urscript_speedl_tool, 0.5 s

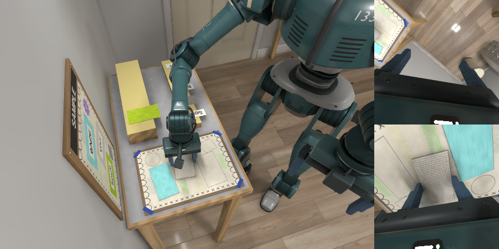R -29 707 385, 1 100 -1, -99 0 -17, 65. L 261 460 185, 0 100 0, 74 0 -67, 110. Base. Camera 728, -2 80 60, 100 2 0

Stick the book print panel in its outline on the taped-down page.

speedl(in_tool([0.000, 0.000, 0.010, 0.00, 0.00, 0.02]), a=5) # right
rq_move(70) # right
speedl(in_tool([0.000, 0.000, 0.000, 0.00, 0.00, 0.00]), a=5) # left
rq_move(0) # left
set_base([0.000, 0.000, 0.000])
